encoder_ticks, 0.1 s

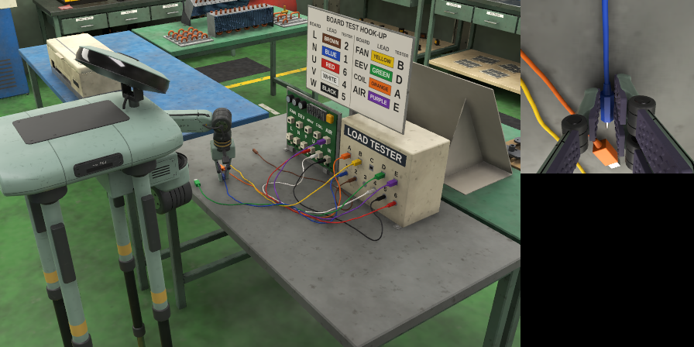R joints -99 102 79 131 -95 -92 -100, 542 231 871, 7 18 -98, -93 37 0, 12. Torso joints 600. Base. Camera -328 -1395 1900, 47 74 -49, 84 -54 -2
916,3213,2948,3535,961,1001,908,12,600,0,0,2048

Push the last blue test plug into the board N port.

919,3225,2917,3520,933,984,921,0,600,0,0,2048
